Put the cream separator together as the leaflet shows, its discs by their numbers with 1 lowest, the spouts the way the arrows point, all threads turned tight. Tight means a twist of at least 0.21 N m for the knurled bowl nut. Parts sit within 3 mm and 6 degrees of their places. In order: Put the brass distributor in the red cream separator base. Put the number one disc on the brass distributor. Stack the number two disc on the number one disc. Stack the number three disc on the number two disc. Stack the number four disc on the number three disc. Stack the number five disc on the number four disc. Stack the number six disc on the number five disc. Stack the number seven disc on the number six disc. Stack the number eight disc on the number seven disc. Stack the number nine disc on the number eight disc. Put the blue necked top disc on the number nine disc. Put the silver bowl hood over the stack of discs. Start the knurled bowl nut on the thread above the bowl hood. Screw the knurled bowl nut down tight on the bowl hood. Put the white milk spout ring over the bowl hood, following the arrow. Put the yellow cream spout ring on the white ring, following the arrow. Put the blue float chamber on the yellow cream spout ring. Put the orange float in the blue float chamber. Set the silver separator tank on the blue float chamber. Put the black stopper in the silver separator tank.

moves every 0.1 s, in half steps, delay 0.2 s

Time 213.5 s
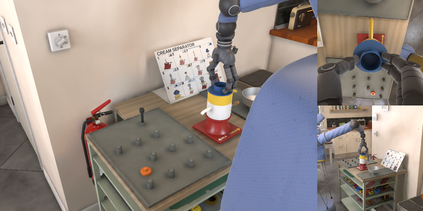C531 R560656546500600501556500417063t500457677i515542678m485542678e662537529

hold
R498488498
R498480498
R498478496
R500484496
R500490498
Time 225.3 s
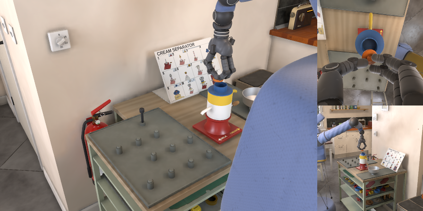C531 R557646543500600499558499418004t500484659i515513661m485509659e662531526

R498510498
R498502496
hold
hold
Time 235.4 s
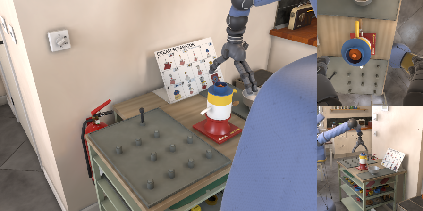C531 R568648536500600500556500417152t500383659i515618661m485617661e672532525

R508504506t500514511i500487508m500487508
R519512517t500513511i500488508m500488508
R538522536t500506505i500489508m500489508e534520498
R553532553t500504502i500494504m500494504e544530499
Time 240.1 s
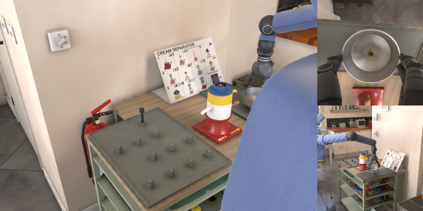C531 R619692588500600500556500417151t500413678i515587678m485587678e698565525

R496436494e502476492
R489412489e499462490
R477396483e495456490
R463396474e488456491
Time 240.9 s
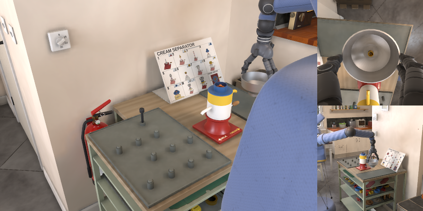C531 R611662582500600500556500417151t500413678i515587678m485587678e697549521

R425428445e454436495
R423432445e456450499
R423438445e450444495
R421440443e444436491
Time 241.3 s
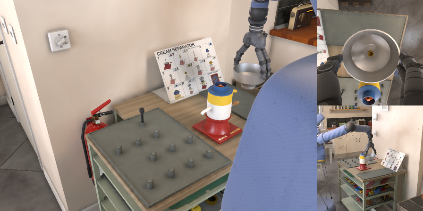C531 R596647572500600500556500417151t500413678i515587678m485587678e688536520

R419440441e446444491
R419440441e450460497
R421442443e452468499
R423450445e452472501
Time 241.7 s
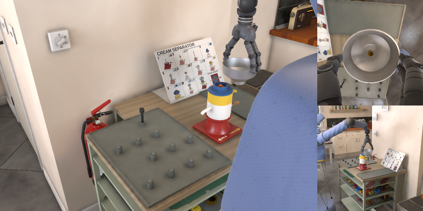C531 R580635560501600500556500417151t500413678i515587678m485587678e676524518

R427462448e446462493
R440488456e451462489
R456508467e464482498
R477520481e483504509
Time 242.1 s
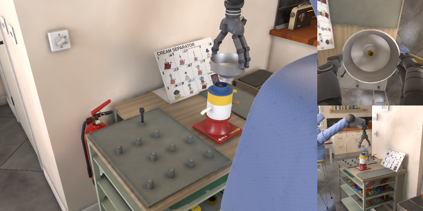C531 R564626550501600500556500417151t500413678i515587678m485587678e665515516

R490518491e495514512
Re504512508
hold
R498496496
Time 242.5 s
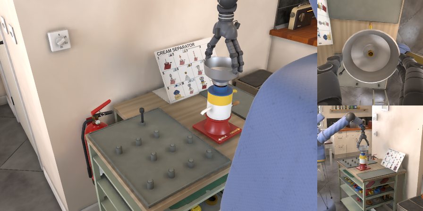C531 R560630546501600500556499417151t500413678i515587678m485587678e662516517

hold
hold
hold
R500500498
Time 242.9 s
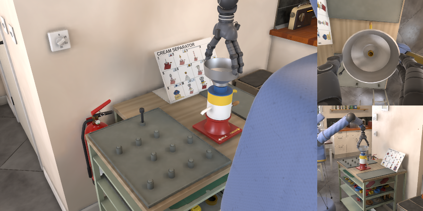C531 R560631546500600500556500417151t500413678i515587678m485587678e662516517

R502506498t500526505i500477505m500477505
R502512496502500500500
R500516496
R498512496t500528506i500480505m500479505
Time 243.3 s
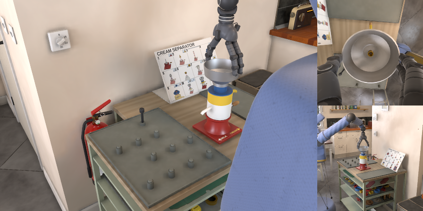C531 R560633546500600500556500417151t500412677i515585679m485585679e662517518

R498508498
hold
hold
hold
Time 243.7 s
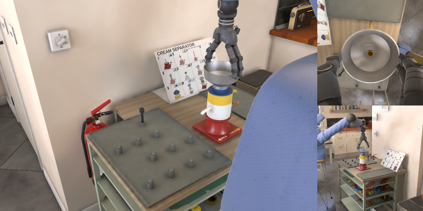C531 R560635546500600500556500417151t500412677i515585679m485585679e662518519

hold
R498500496
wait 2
R500500496
hold
R500502496t500521505i500485504m500485504
Rt500507503i500495502m500495502
Rt500499500i500501500m500501500
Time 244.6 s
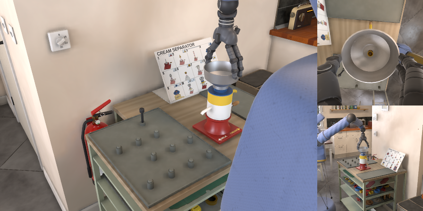C531 R560635546500600500556500417152t500411677i515586678m485586679e662518519

Rt500498500i500502500m500502500
Rt500497500i500503500m500503500
Rt500497499i500503499m500503499
Rt500492496i500508496m500508496
R498496496t500494496
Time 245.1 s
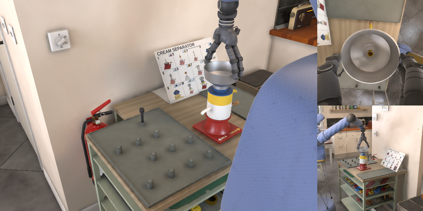C531 R560635546500600500556500417152t500407676i515589678m485589678e662518519

Rt500496498i500506497m500506497
hold
hold
hold
hold
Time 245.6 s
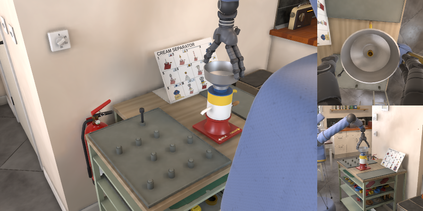C531 R560635546500600500556500417152t500401673i515597674m485597674e662518519

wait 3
R498484496
R498468496e501486490
R498442496e501472480
R490424497t500508504i500497502m500497502e495468478
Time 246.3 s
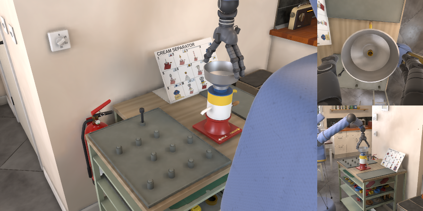C531 R560633546500600500556500417152t500401673i515597674m485597674e663517518

R458434501t500515504i500489504m500489504e463474490
R423462507m500489504e424484505
R399498514498500498500t500506500i500491502m500491502e399498520
R393522514t500498500i500488501m500487501e396512526
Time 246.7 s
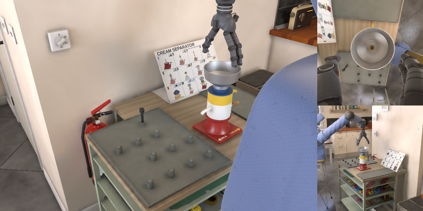C531 R552620547500600500556500417152t500414677i515589677m485588678e655510515

R395534512i500487500m500488500e398522526
R399536510500500500500t500505500i500489500m500489500e402528524
R401536510t500511500i500489500m500490500e401532522
R399536512500500502500t500511500i500488500m500489500e399534518
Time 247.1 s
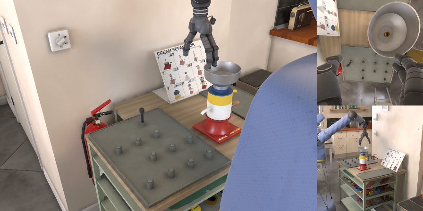C531 R530627550502600499556498417137t500414677i515574678m485574679e632513519

R397536512t500509500i500488500m500489500e399536514
R397538512t500509500i500489500m500489500e395538510
R397540512500500500500t500509500i500488500m500489500
R399542512t500509500i500488500m500489500
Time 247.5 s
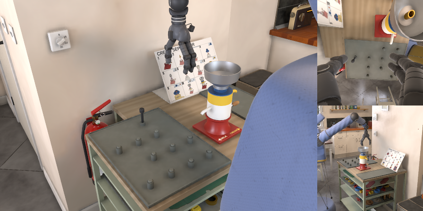C531 R509635553502600498556497417109t500428677i515560678m485561678e610519521

R401546512t500509500i500488500m500489500
R405552510t500510500i500488500m500488500
R411560511t500510500i500490500m500488500
R417568509500500502500t500510500i500495500m500495500
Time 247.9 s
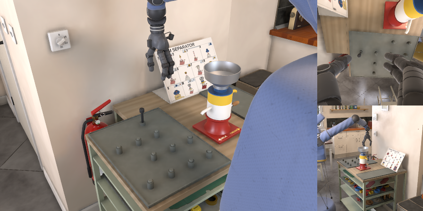C531 R488645556502600497556496417084t500440677i515545678m485547678e587529521

R429580508t500510500i500497500m500496500
R444590507t500511500e430572500
R464594506t500506500i500499500m500499500
R480588503t500506499i500493499m500493499
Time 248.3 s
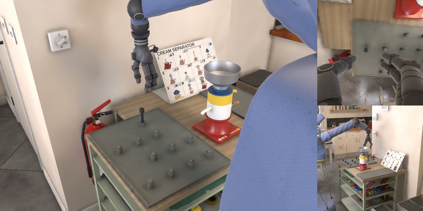C531 R474660558502600496556495417067t500451677i515540678m485540679e574540520

R494578500i500499500m500499500
R500562498t500508499i500496499m500495499
R500540498t500502500i500503500m500502500
R500524498
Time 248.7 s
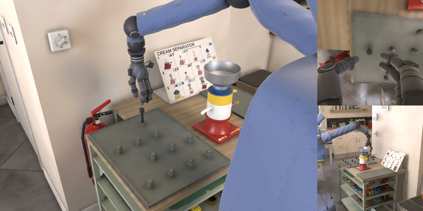C531 R470679558502600496556496417055t500459676i515536678m485536678e566554522

Rt500499500
R500502496
hold
hold
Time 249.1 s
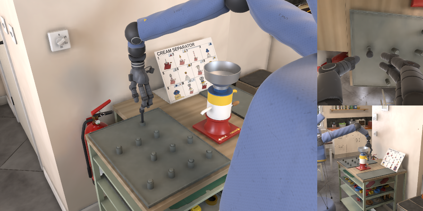C531 R470682558502600497556497417056t500460676i515538678m485538678e566556523

Rt500504500i500497500m500496500
Rt500502500i500498500m500498500
Rt500506499i500495499m500495499
Rt500499500i500499500m500501500
Rt500499500i500501500
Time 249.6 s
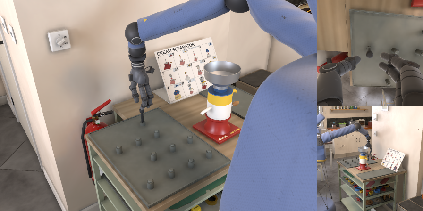C531 R470683558502600497556497417051t500463676i515537678m485536678e566556523

hold
Rm500501500
hold
R500498498t500503500i500497500m500496500
R500506502t500504500i500496500m500495500
R500518504m500495500
R500534502t500504500i500496500m500495500
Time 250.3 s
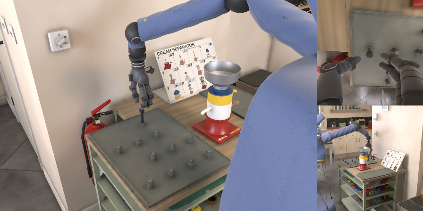C531 R470683559502600497556497417049t500464676i515535678m485535678e566556523

R500540500t500504500i500496500m500495500
R498534498t500504500
R498520498t500499500i500501500m500500501
R500508496t500505499i500496500m500495499
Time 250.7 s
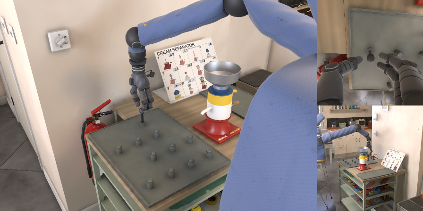C531 R470690560502600497556496417038t500469676i515530677m485529678e565562524

Rt500501501i500498501m500499500
Rt500505499i500497500m500495499
Rt500511497i500492498m500490498
Rt500504500i500495500m500496500
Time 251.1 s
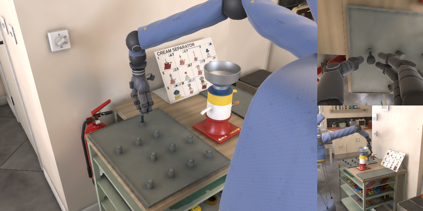C531 R470692559502600497556497417033t500472676i515528678m485526678e565563524

Rt500501502m500497501
Rt500500502i500498501m500498501
Rt500503501i500496501m500496501
Rt500505500i500495500m500495500
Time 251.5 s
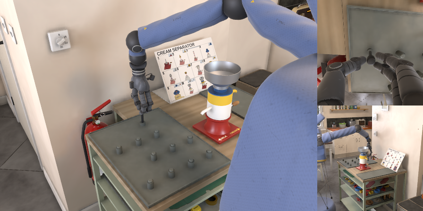C531 R470692559502600497556497417022t500477676i515523678m485520678e565563524

Rt500505500i500495500m500495500
Rt500501500i500494500m500499500
Ri500495500
Rt500507498i500496499m500494498
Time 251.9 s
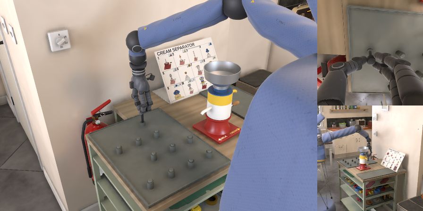C531 R470692559502600497556497417015t500481677i515519678m485517679e565563524

Rt500518493i500490496m500486495
Rt500523490i500486493m500483493
Ri500485493
Ri500484493m500482493
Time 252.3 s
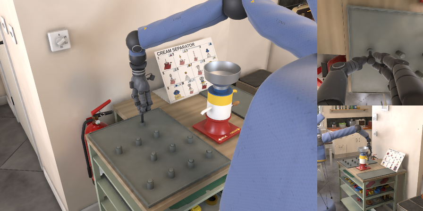C531 R470692559502600497556497417011t500482677i515516678m485515678e565563524

hold
hold
R498486498m500483493
R498474498
R500464496
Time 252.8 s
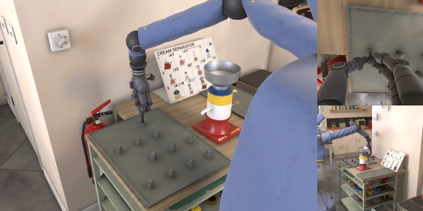C531 R470692559502600497556497417010t500483676i515516678m485515678e565562524

R500456496
R500434496
R502412498e499450484
R510398495
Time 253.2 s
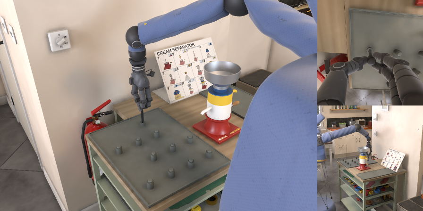C531 R470684559501600497556497417010t500483676i515516678m485515678e567556523

R523392491
R539398490t500522490i500483493m500482493
R551404489t500525488i500481492m500480491
R563410486498500498500t500527486i500479490m500477490
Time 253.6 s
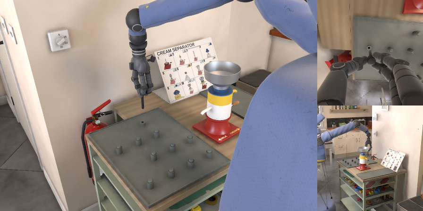C531 R473663559501600497556497417010t500483676i515516678m485515678e574541521

R571416484t500529485i500478490m500476489
R577422483t500528485e570444496
R581426481e576446495
R585430481e582452497
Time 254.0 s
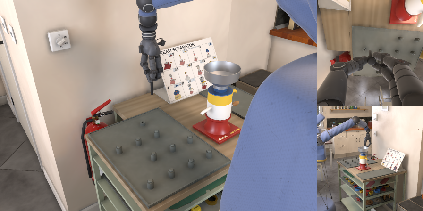C531 R487645556501600497556497417009t500484676i515516678m485515678e590528521

R587434481e584458497
R589438481e585460493
R589438479496500498500e585462489
R589438479e585466487
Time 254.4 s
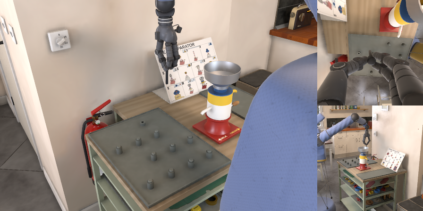C531 R505631553501600497556497417009t500484676i515516678m485515678e610517520

R589438479e585466483
R589438479e585468479
R589436481e584464473
R589440481e577450456
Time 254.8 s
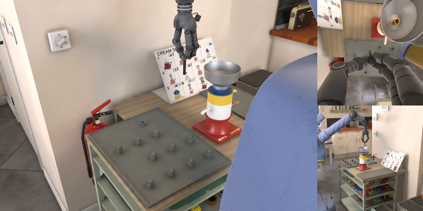C531 R525618549501600496556496417009t500484676i515516678m485515678e630509516

R591444479498500498500e577450452
R595462478e584472465
R591488479e583498483
R563534488e558522507
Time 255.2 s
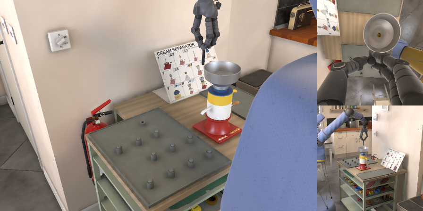C531 R544606546501600496556496417009t500484676i515516678m485515678e648500507

R528570496e524536527
R504578498498500498500t500526487i500479490m500478490e506540534
R496562498t500521491i500483493m500482493e506544536
R498538494t500520491e508538529
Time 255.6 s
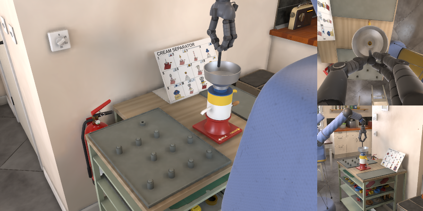C531 R556615544502600495556495417009t500484676i515516678m485515678e656505511

R502522494i500484493m500483493e507524516
hold
R498500496
hold
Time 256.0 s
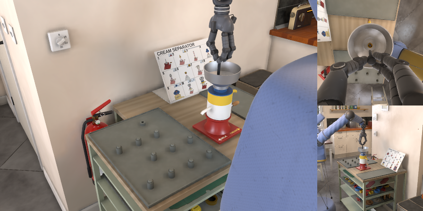C531 R556623544502600495556495417010t500483676i515516678m485515678e657510514

hold
hold
hold
R508498504
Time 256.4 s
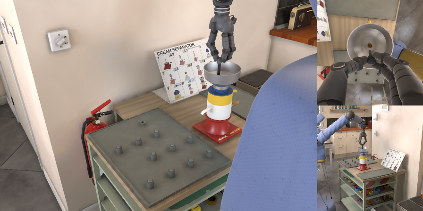C531 R556623544502600495556495417010t500483676i515516678m485515678e657510514

R517502509
R519510511
R517518509498500500500
R510522507
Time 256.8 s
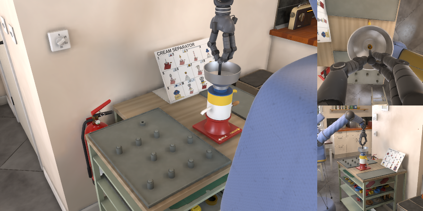C531 R558624546502600495556495417010t500483676i515516678m485515678e659511515

R502524500
R496520496502500500500
R498518496t500521490i500483493m500481492
Rt500524489i500481492m500479491
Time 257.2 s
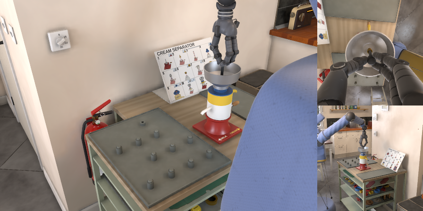C531 R560629547502600494556494417010t500483676i515516678m485515678e660514516

R500510498t500527487i500478491m500477490
Rt500528486i500477490m500476489
hold
hold
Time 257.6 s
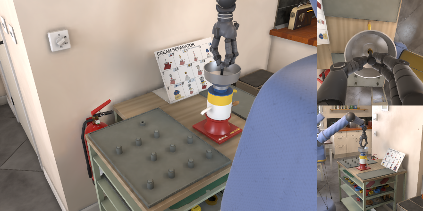C531 R560630547501600494556494417009t500484676i515516677m485515678e660515517

R498508496
R498512496
R500514496
R500516496
R500518496
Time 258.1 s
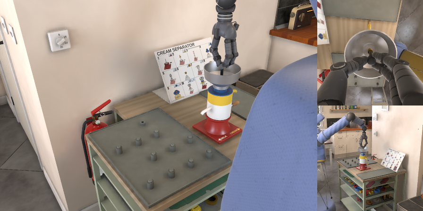C531 R560631547501600494556494417009t500484676i515516677m485515678e660515517

R500518496
R500518496e500508506
R500520496
hold
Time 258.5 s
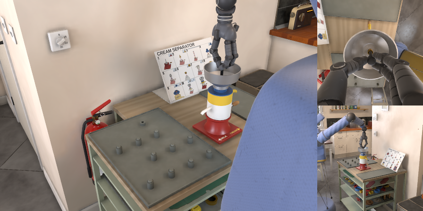C531 R560632547501600494556495417009t500484676i515516677m485515678e659515518

hold
R500514496
R500508496
R500502498
R500498496t500522490i500483494m500482493
R498498496t500508497i500494498m500494498
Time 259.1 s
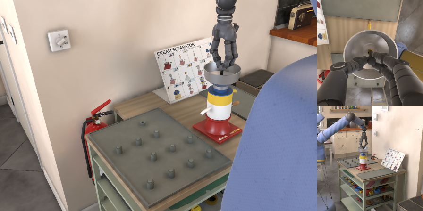C531 R560632547501600494556494417009t500484676i515516677m485515678e659515517

Rt500499500i500501500m500501500
Rt500498500i500502500m500502500
Rt500497500i500503500m500503500
Rt500497500i500504500m500504500
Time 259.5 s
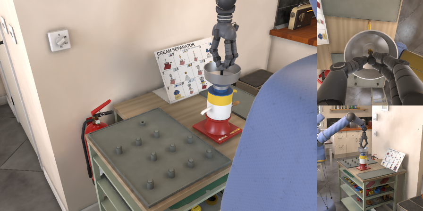C531 R560632547502600494556494417013t500482676i515517678m485516678e659515517

R500498496t500490500i500510500m500512500
hold
Rt500494500i500505500m500506500
hold
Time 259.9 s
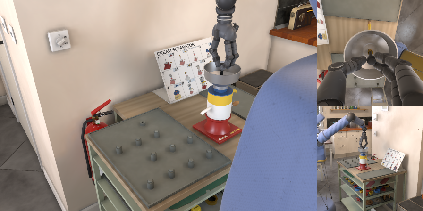C531 R560632547502600494556494417027t500475676i515524678m485524678e660515517

hold
hold
R498484496
R498468496
R498440496
